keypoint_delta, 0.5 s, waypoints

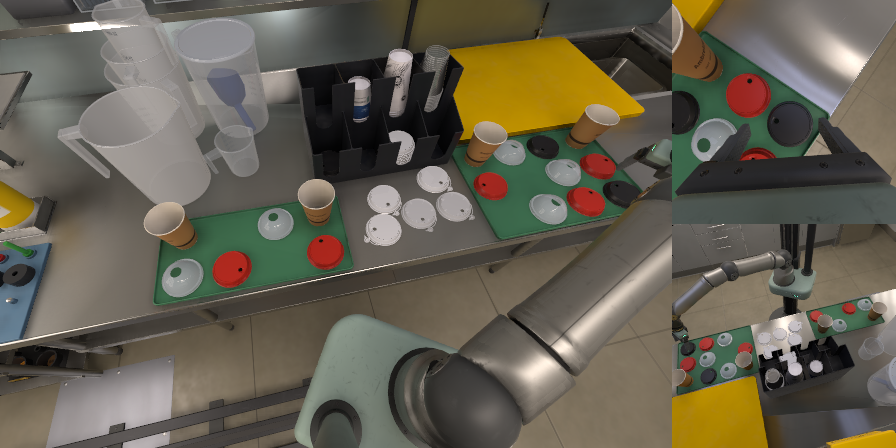R 812 584 480, 24 92 32, 78 1 -62, 97. Base. Head 20 60. Camera 671, 0 87 50, 100 0 0

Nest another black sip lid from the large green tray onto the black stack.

R509513500501500500502498501 B500500500
